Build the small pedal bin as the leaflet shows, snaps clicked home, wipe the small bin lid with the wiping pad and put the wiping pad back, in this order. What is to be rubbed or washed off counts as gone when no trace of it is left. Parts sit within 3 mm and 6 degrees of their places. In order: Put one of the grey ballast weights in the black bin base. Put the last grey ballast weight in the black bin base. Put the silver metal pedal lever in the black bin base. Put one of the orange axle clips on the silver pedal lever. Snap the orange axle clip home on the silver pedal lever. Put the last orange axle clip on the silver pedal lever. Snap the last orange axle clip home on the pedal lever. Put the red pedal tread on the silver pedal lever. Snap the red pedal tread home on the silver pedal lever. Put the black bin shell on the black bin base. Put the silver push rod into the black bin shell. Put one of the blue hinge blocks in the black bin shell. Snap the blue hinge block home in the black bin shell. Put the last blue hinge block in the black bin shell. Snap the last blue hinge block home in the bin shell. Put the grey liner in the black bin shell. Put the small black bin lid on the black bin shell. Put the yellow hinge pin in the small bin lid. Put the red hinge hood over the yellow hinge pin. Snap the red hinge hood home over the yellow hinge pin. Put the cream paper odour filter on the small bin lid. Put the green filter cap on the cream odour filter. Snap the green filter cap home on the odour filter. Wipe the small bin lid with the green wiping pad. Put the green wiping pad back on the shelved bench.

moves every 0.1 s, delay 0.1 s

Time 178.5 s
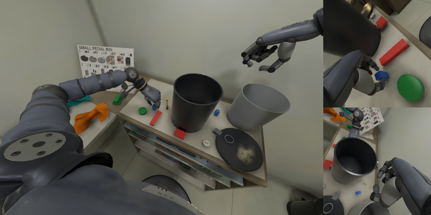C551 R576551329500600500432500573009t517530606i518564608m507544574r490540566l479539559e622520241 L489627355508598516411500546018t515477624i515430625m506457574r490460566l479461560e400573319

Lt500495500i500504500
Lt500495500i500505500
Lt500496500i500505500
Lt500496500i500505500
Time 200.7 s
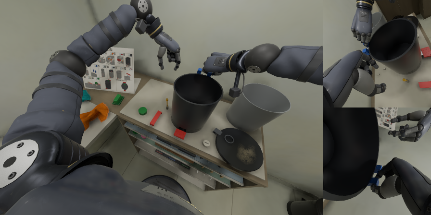C551 R558575361529572563411497545003t515535624i515561625m507545563r490543556l478542551e613523259 L509569363499600500401499513028t515483625i515423625m507457574r490460566l479461559e422551335

Rt500499500i500499500
Rt500498500i500501500
Rt500497500i500502500
Rt501497500i500503500
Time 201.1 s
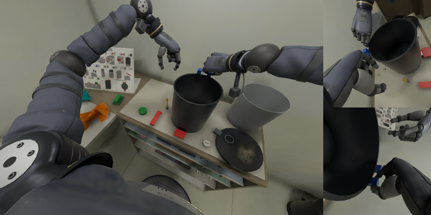C551 R558575361529572563411497545006t515533624i515563625m507545563r490543556l478542551e613523259 L509569363499600500401499513028t515483625i515423625m507457574r490460566l479461559e422551335

Rt501494500i500505500m500500502r500499502l500499501
Rt500494500i500506500m500497504r500497503l501497503
Ri500503500m500500505r500499505l500499504
Ri499500500m500500506r500499503l501499503
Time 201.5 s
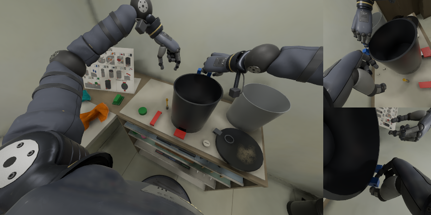C551 R558576361530572563411497545014t515527624i515568625m507543566r490541558l478540553e613523259 L509569363499600500401499513028t515483625i515423625m507457574r490460566l479461559e422551335

Ri500499500m500500506r500501505l501500506
R500494500i500499500m500500506r500499505
R500483500m500499503r500499505
R499480501497500501500t500492500i500508500m500500502
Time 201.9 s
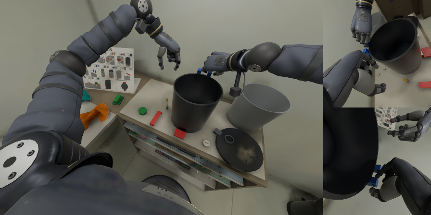C551 R558572361530572563411498545015t515526624i515568625m507543573r490541565l479539559e613521258 L509569362499600500401499513028t515483625i515423625m507457574r490460566l479461559e422551335

R497486504491501504500t500484500i500515500
R495494506486500506500
R494498507484499507500
R494500506484500508500e489509517
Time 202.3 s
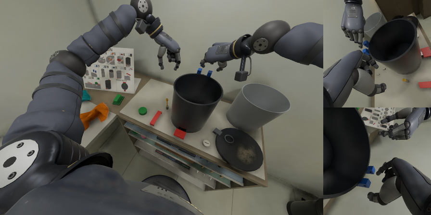C551 R557569362525582551411499545036t515512624i515582626m507543574r490540566l479540559e611522261 L509568363499600500401499513028t515483625i515423625m507457574r490460566l479461559e422551335

R494499505484500508500t500499500
R494499505485500507500
R494499506485500507500
R494500507484500507500
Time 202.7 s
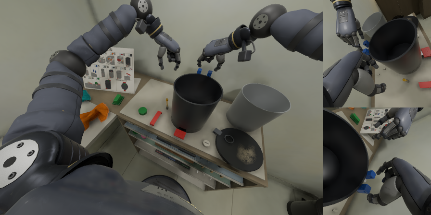C551 R554569364514594530411499545038t515510624i515583625m507543574r490540566l479540559e605526269 L509569363499600500401499513028t515483625i515423625m507457574r490460566l479461559e422551335

R494500507484500507500
R495500507485500507500
R495500506486500506500
R496500504490500504500
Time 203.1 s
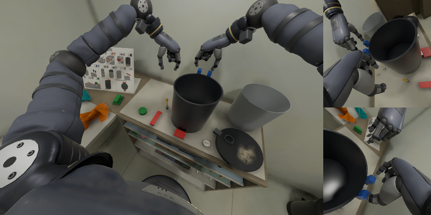C551 R551569366503600506411500545038t515510624i515583625m507543574r490540566l479540559e595531279 L509569362499600500401499513028t515483625i515423625m507457574r490460566l479461559e422551335

R499500501496500502500
R500502500
R500506500
R499510500
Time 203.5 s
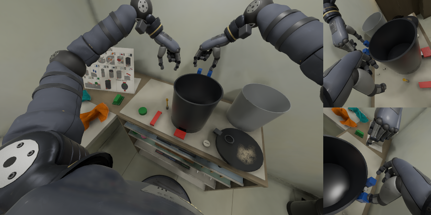C551 R550570367500600500411500545038t515510624i515583625m507543574r490540566l479540559e589533283 L509569363499600500401499513028t515483625i515423625m507457574r490460566l479461559e422551335

R499511501e502502499
R499515501
R499518502
R501520503t502503501
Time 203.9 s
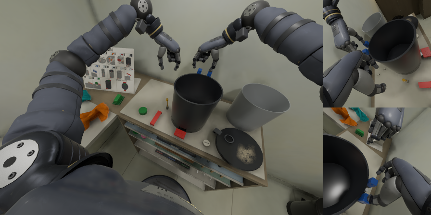C551 R549571367501600500411501545041t513507624i515583625m507543574r490540566l479540559e589533284 L509568363499600500401499513028t515483625i515423625m507457574r490460566l479461559e423551336

R502519503t503505501
Rt503506501
Rt504507501
R504513502t505508501
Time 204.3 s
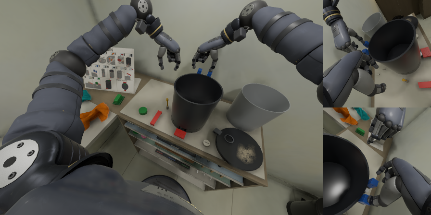C551 R549572367503600500411503545042t512506624i515583625m507543574r490540566l479540559e588533284 L509568363499600500401499513028t515483625i515423625m507457574r490460566l479461559e423551336

R504502502t505509501
R504492502t505508501
R503483501
R502481498t500499500
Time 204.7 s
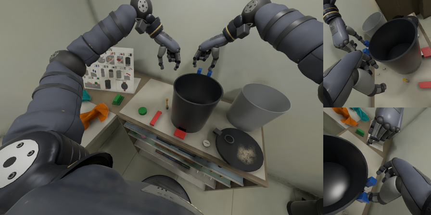C551 R550569367501600499411502545034t517514625i515583625m507543574r490540566l479540559e587533283 L509569362499600500401499513028t515483625i515423625m507457574r490460566l479461559e422551334

Rt498496500
hold
hold
hold
